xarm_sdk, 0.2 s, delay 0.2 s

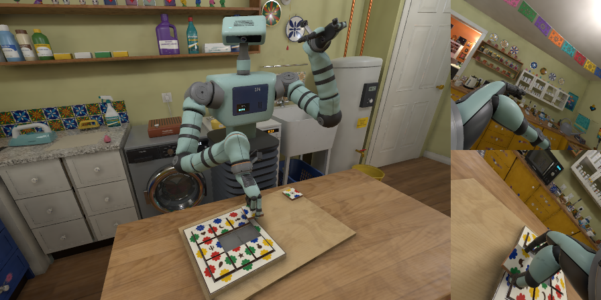R 506 -230 70, -3 1 -100, 99 -12 -3, 31, tips 12 9 104, 13 68 105, 5 37 53. L 452 3 548, 32 -94 -10, -91 -28 -30, 81, tips 13 10 103, 18 -89 104, 3 -89 105. Camera 941 -482 487, -85 34 -40, 39 92 -5
right.set_servo_cartesian([506.4, -230.4, 69.9, -178.1, -0.5, 83.2])
right.set_gripper_position(330)
right.move_thumb(12.4, 8.9, 104.4)
right.move_index(12.7, 68.1, 105.2)
right.move_middle(5.5, 37.5, 53.3)
left.set_servo_cartesian([452.3, 2.8, 548.4, -108.6, -71.4, -143.5])
left.set_gripper_position(850)
left.move_thumb(12.7, 10.3, 103.3)
left.move_index(17.8, -89.0, 104.3)
left.move_middle(3.4, -89.5, 105.3)

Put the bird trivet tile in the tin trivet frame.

right.set_servo_cartesian([520.9, -244.0, 68.8, -177.8, 0.2, 55.0])
right.set_gripper_position(173)
right.move_thumb(13.0, 23.7, 102.6)
right.move_index(13.9, 53.4, 103.4)
right.move_middle(5.5, 37.0, 54.0)
left.set_servo_cartesian([452.2, 3.1, 548.4, -108.6, -71.4, -143.5])
